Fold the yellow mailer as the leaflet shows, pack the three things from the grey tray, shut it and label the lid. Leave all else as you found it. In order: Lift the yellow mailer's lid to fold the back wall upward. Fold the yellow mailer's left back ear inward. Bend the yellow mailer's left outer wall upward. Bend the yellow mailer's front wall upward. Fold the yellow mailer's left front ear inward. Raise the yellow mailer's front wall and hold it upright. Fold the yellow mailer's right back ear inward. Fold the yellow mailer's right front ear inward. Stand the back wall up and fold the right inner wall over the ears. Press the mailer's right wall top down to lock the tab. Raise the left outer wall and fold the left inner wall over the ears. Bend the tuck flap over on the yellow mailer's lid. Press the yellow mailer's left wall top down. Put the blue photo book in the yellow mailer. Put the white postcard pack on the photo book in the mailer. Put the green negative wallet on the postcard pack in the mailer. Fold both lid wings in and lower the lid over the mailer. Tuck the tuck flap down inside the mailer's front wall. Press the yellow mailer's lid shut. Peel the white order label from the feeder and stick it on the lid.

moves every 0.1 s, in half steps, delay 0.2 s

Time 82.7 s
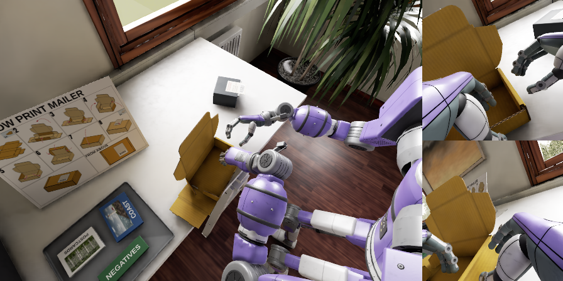C559 R531668354449547428414476546034t515521624i521570625m504571626r488572622e644652349 L529666327503598517585507448050t515486625i521421626m504421625r487420622e525639234

R494472492525480523500t500503500 L467490457506536508500
R492482489525480523500t500502499m500498499 L466496458506536508500
R490490487524482525500t501509498i500495499m500497499 L466496458506538508500
R492496486523482523500t500501500i501500500m500499500 L467496457506538508500
R492496486525480523500t500504500i500498500m500499500 L467496457506538508500
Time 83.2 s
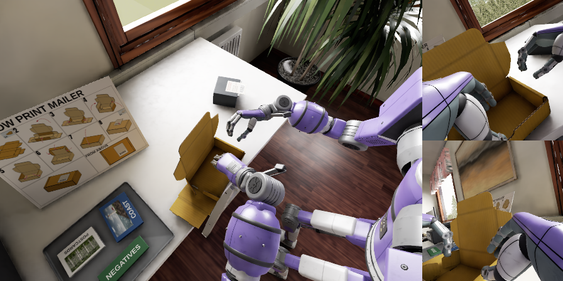C559 R529661352450553431417449522021t515528624i521565625m504565625r488565622e638654349 L521660316501597523565517426050t515486625i521421626m504421625r487420622e519629211

R490498487525480523500t499497501i500502501m500501500 L467498457506538508500
R489498486525482523500m500501500 L467498457506538508500
R491498484524482522500 L469496459506536508500
R492498486524482522500 L469496459505536506500
R490498487524482522500 L467496460505538506500
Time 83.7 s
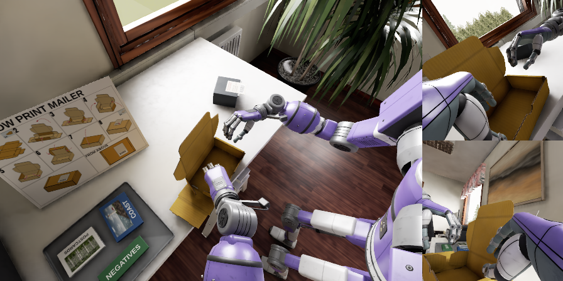C559 R527660348450557435428430495020t515530624i521564626m504564625r488565622e631655349 L512659304502596528534525410050t515486625i521421626m504421625r487420622e518614193

R490500487523482520500 L468496461506536508500
R490498487523482520500 L469498463506532508500
R492498486523482520500 L468498461505534506500
R493504488520484520500 L470496460505536506500
R493514490519486518500 L470496460506538508500
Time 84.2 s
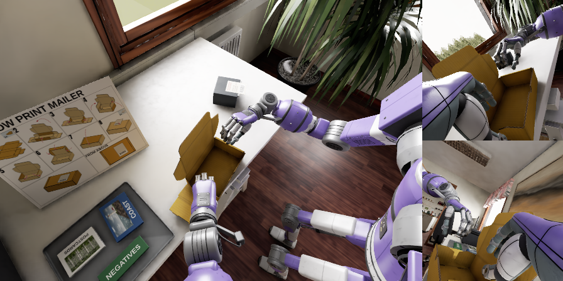C559 R524660345448561439446422468020t515529624i521565626m504564625r488565622e623654350 L504658294505595531503531405050t515486625i521421626m504421625r487420622e518603186

R494522492514490512500 L478496471505530506500
R498524497 L492496489
R500526500 L500498497501504502500
R503526500
R500532500
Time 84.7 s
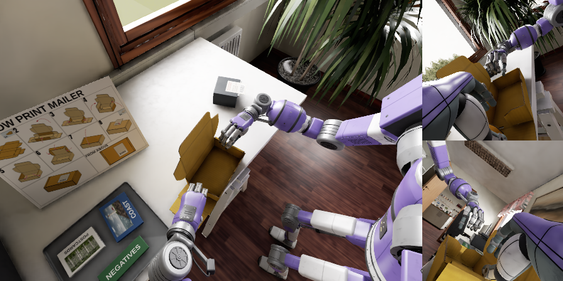C559 R523664343447562442459421454018t515531624i521565626m504564625r488565622e620654350 L499657287508594533480534408050t515486625i521421626m504421625r487420622e519605185

R499536498t500491502 L498502501
R498534497t499485504
Rt499478506
R497524492499500498500t498472507
Rt498468507
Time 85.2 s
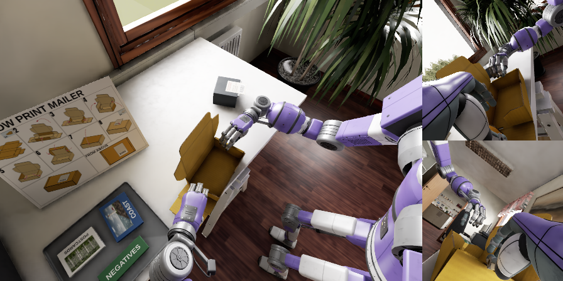C559 R524667344446562442459421454003t517547619i521565626m504564625r488565622e619654350 L499657287507594533479534408050t515486625i521421626m504421625r487420622e520605186

Rt498465506
Rt498462506
Rt498459505
Rt498457505 L497502502
Rt498456504 L495502504
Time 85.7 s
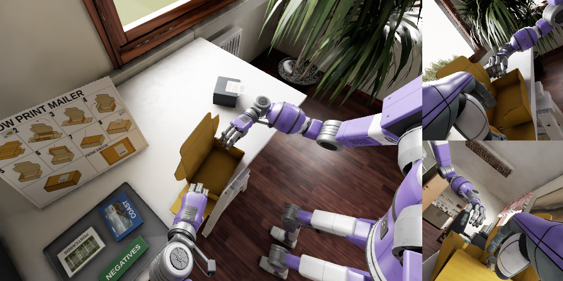C559 R524667344446561442459421454006t516543621i521565626m504564625r488565622e619654350 L499657287507594534479534408050t515486625i521421626m504421625r487420622e520605185

Rt499456503
hold
hold
R499532496t499457503
Le505508496
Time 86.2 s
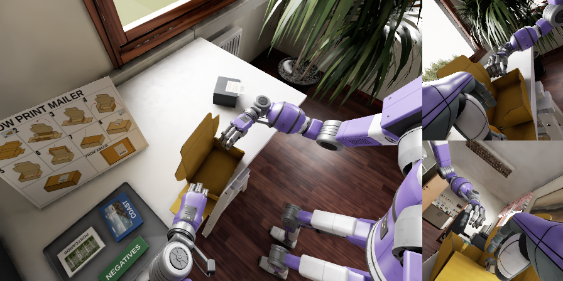C559 R523666343446561442459421454009t516540621i521565626m504564625r488565622e619654350 L499657287507594534479534408050t515486625i521421626m504421625r487420622e519605186

Le509522498
Rt500457503 Le513534500
Le517542502
Le518544504
Le520546507
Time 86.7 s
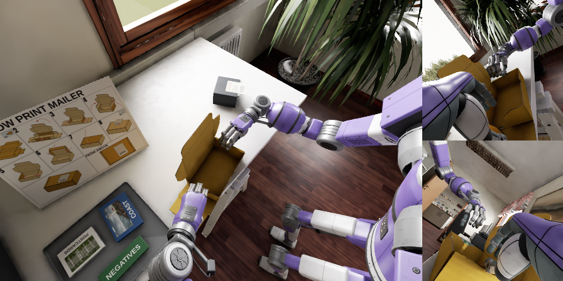C559 R523666343446562442459421454011t516539622i521565626m504564625r488565622e619654350 L499657287507594534479534408050t515486625i521421626m504421625r487420622e522611186

Le521550511
Rt500457503 Le522552513
Le523554517
Le525556523
Rt501457502 Le527558529
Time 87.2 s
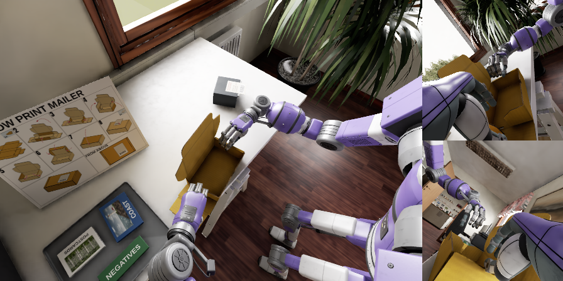C559 R523666343446561442459421454011t516539622i521565626m504564625r488565622e619654350 L499657287507594534479534408050t515486625i521421626m504421625r487420622e528625189

Le529560535
Le524546532
hold
hold
Rt501456502 L498502501499500498500
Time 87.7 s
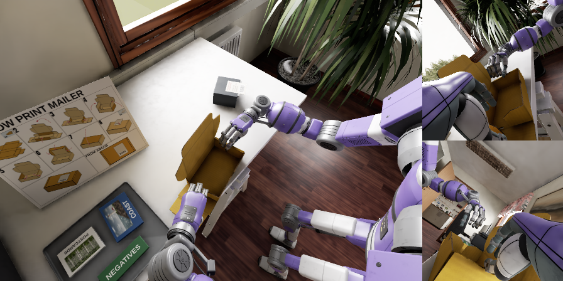C559 R523666343446561442459421454011t517539622i521565626m504564625r488565622e619654350 L499657287507594534479535409050t515486625i521421626m504421625r487420622e534637196

hold
Lt500499500i500502500m500501500r500501500
R499522496 L488506491505500494500t500495500i500506500m500505500r500505500
R498504494 L477514477512502483500r500505500
R497490490 L471518465517504477500t500495499i500505499m500505500r500505500
R495480486 L471518465516504475500t500499499m501500500r500504500
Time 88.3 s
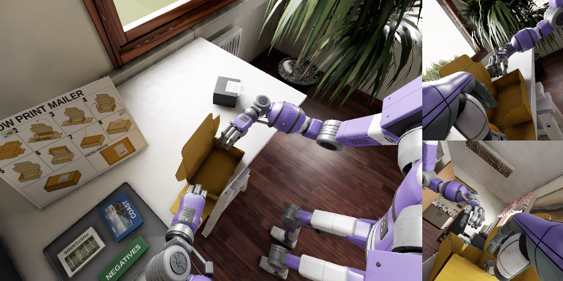C559 R523664343447562442459421454018t516531624i521565626m504564625r488565622e619654350 L497659284513592537481539410042t515482625i521426626m504425625r487424622e534637196

R496474488502500496500 L472518463516502475500t500493499i500505499m500501500
R498472491508500491500t503483499e509490521 L473518465517502477500t500498500i500500501m500502500
R499476496518498487500t501497500 L472518463517504477500t500496500i500502500
R500486500524498482500t498522501 L472518463516504478500t501489498i500506499m500505499
R498496501527498479500t498528500 L479514473512502483500t500501500i500499500m500501500
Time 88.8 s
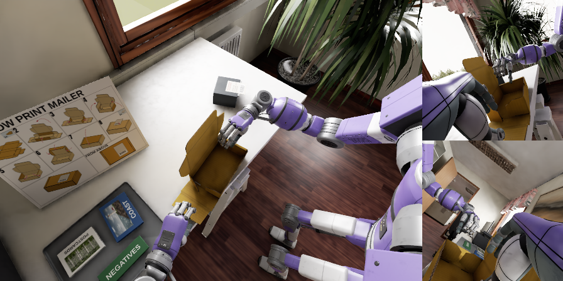C559 R522658341451569447455428448051t517498625i521565626m504564625r488565622e621652354 L490663275533579551489557418033t515477624i521430626m504428625r487428622e533639200

R500500500527496479500t499524499
R500502500528496481500 L499502498499500498500
R500502500530496480500t500506499
R500502500529496478500 L500500500
R500502500527498479500
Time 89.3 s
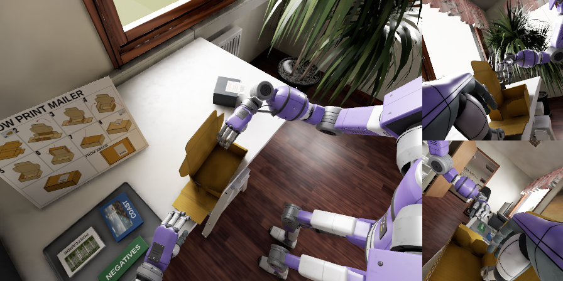C559 R522658342467588466445453431022t515528625i521565626m504565625r488565622e618646363 L488664272540574554493562422034t515478624i521429625m504429625r487428622e531639203

R500504500527498479500
R499504498527496479500
R499504498527496479500
R500504500530496480500
R500504500530496480500
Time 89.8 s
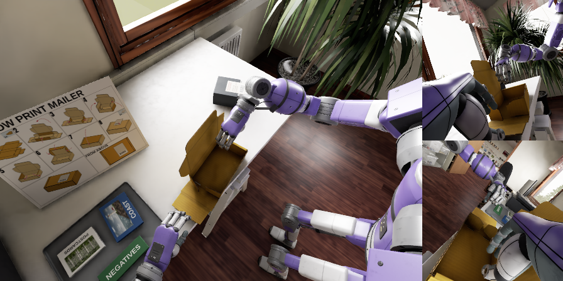C559 R523660342486598489441483421021t515529624i521565626m504565625r488565622e611640368 L488664272540574554493561421034t515478624i521429625m504429625r487428622e531638202

R499504498527498479500
R499502498519498485500
hold
R500500500502500499500
hold
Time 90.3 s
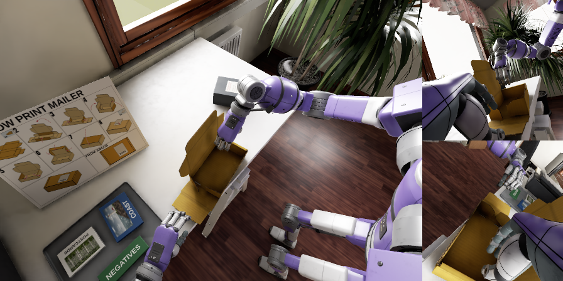C559 R523660343500600509442507419021t515529624i521565626m504565625r488565622e603635370 L488664272540574554493561421034t515478624i521429625m504429625r487428622e531638202

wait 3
L502500499
hold
hold
R504504502t500498500i500501500m500502500r500502500
R508508507500502500500t500493500i500507500m500507500r500507500
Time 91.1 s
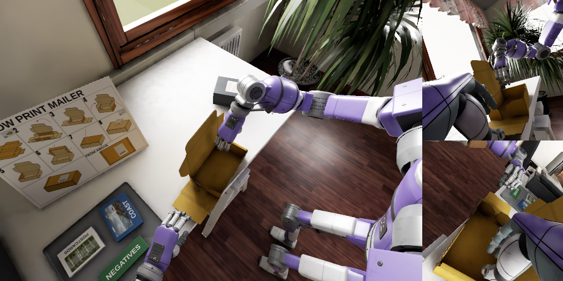C559 R523660343500600509442507419021t515529624i521565626m504565625r488565622e603635370 L488664272540574554493561421034t515478624i521429625m504429625r487428622e531639202

R509510508t500488500i500512500m500512500r500511500
R508510507500502500500t500484500i500516500m500516500r500512500
R506510505t500485500i500514500m500514500r500513500
R508510507500502500500r500510500
R508510507
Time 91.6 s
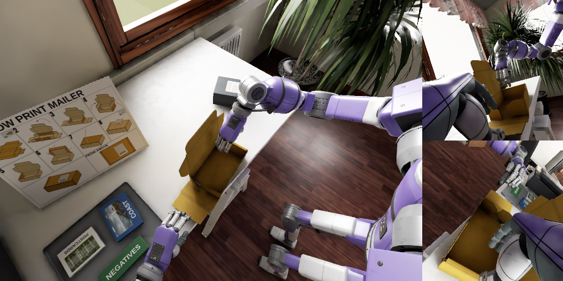C559 R525663345500600509441507420054t515512624i521582626m504582625r488580622e606636370 L488664272540574554493561421034t515478624i521429625m504429625r487428622e531639202

R509514506500502500500t500499500
R505534504
R501554502
R499564498
R499562498
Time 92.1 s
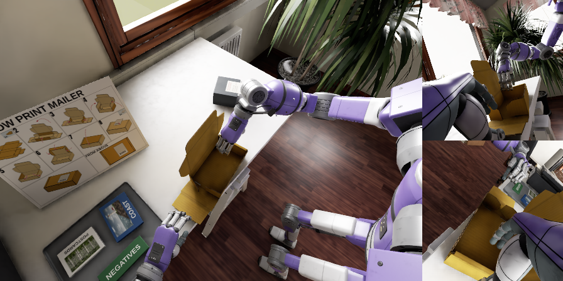C559 R527670346500600509440507420062t515508624i521585626m504585625r488586622e609638369 L488664272540574554493561421034t515478624i521429625m504429625r487428622e531639202

R499552498
R500540497
R502526499
Ri500503500
Ri500505500
